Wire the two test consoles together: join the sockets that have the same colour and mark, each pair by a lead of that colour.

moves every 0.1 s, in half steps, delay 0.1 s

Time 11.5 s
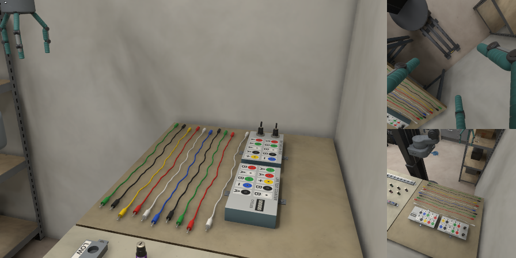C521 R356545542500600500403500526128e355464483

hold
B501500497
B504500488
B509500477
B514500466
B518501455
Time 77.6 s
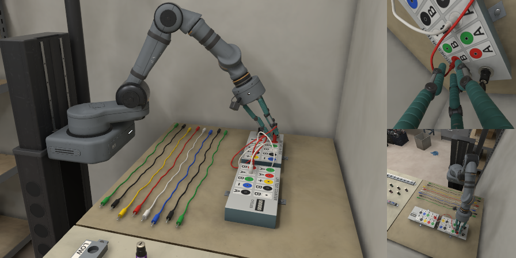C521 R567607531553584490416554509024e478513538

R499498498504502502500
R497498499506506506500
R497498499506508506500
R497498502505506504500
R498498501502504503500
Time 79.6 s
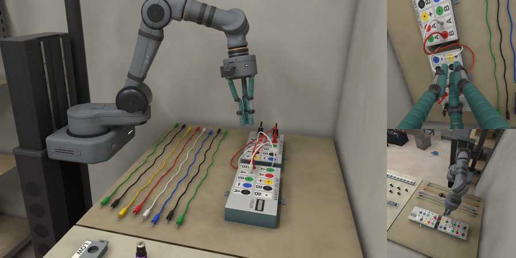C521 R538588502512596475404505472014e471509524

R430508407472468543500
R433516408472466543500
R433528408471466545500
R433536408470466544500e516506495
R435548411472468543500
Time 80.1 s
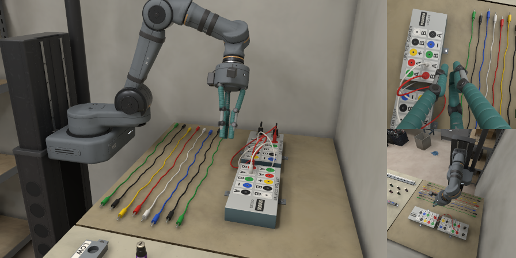C521 R520591477487587452424460448014e473510519

R435556415474468542500
R436564413474468542500
R438566416474468539500
R443564425478470537500
R448558433480474533500
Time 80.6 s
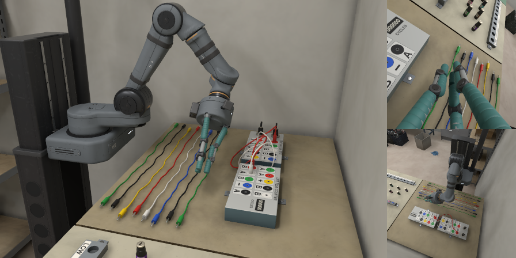C521 R502606453477564427463425446014e482514514

R462544453486480523500
R476528472492486514500
R488512488
R496504498499498503500
R500502500
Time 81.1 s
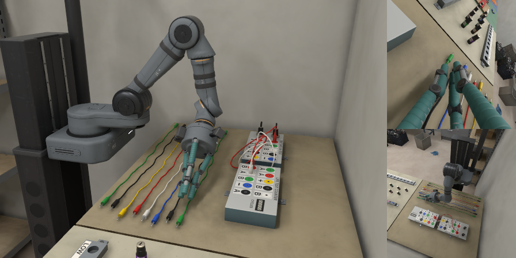C521 R493616442478551417487414451014e493522507

hold
R501502497
R498506489
R497510479
R495520465499502498500
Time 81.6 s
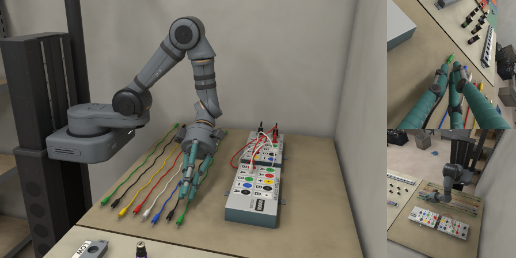C521 R493617441478551416487414451014e494523506

R495526456
R494524466
R495518480
R497508488
R497504488
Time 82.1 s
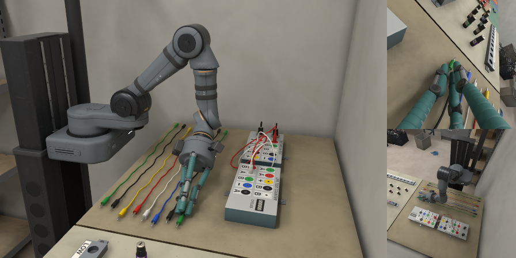C521 R492622432478550417486414452014e497527498

R498504492
R500506496498500501486
R500506496
hold
R500506496
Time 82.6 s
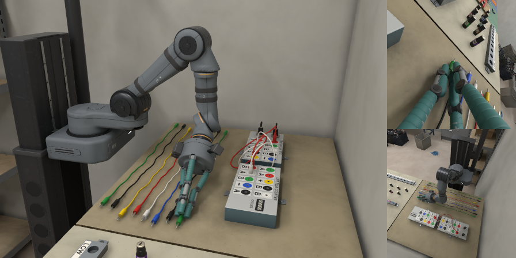C521 R492623431477549416487413453011e498529496

hold
hold
hold
hold
hold
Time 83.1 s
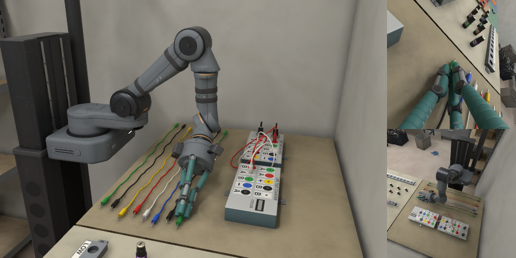C521 R491623431477549416487413453008e498529496

hold
hold
R500504496502500499510
R500504496502500499506
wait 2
R501502502
